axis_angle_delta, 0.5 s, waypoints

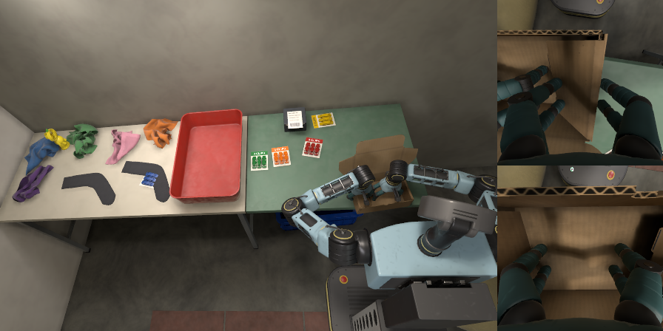R 423 -39 16, 1 0 -100, -12 99 0, 95, tips 18 -54 131, 19 56 131, -19 53 131, -19 -54 131. L 410 89 54, 11 -8 -99, -12 99 -9, 51, tips 18 34 131, 19 -33 131, -19 -32 131, -19 35 131. Base. Camera -194 391 1390, 50 14 -85, 2 -99 -15

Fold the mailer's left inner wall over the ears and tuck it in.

right position: -0.1 -0.1 -1.2; rotation: 0.31 -0.43 0.85 0.2; gripper: 9.1; thumb: -0.1 0.1 0.0; index: 0.0 -0.3 0.0; middle: 0.0 0.2 0.1; ring: 0.0 0.0 0.0
left position: 1.3 0.8 -2.4; rotation: 0.71 -0.70 0.12 14.0; gripper: 3.7; thumb: 0.0 -0.6 0.0; index: 0.0 0.9 -0.1; middle: 0.0 1.1 -0.2; ring: 0.0 -1.0 -0.1
base: 0.0 0.0 0.0
